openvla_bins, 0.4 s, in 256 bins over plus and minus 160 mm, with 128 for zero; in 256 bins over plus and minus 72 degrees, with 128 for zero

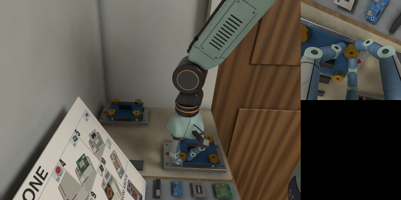R 91 158 668, -1 87 50, -99 -9 14, 21, tips 0 -18 146, 18 6 146, -13 13 145. Base. Camera 519, 2 -86 -50

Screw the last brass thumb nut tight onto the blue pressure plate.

128 128 128 128 134 132 9 128 128 128 127 130 128 127 127 128 128 128 128
